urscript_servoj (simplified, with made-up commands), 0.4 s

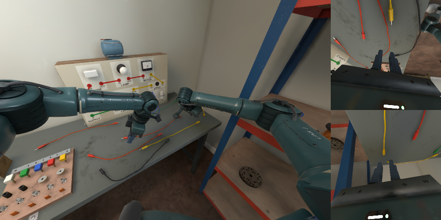R joints 79 41 -84 91 -133 98 -73, 569 -304 104, 32 -49 -81, 86 51 3, 19. L joints 101 1 -113 77 95 -97 159, 479 53 104, 5 47 -88, -100 5 -3, 19. Torso joints 330. Base. Head -14 35. Camera 115 -21 495, 79 -20 -57, -24 -97 0
right: servoj([1.3839, 0.7203, -1.4679, 1.5931, -2.3140, 1.7176, -1.2731])
right: rq_move(210)
left: servoj([1.7678, 0.0244, -1.9689, 1.3450, 1.6622, -1.6929, 2.7822])
left: rq_move(210)
set_torso([0.330])
set_base([0.000, 0.000, 0.0000])
set_head([-0.2440, 0.6119])

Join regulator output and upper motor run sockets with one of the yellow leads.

right: servoj([1.3210, 0.6417, -1.4903, 1.2771, -2.3372, 1.6410, -1.2406])
left: servoj([1.5783, -0.2067, -1.9589, 0.8787, 1.7192, -1.7291, 2.8909])
set_head([-0.2465, 0.6114])
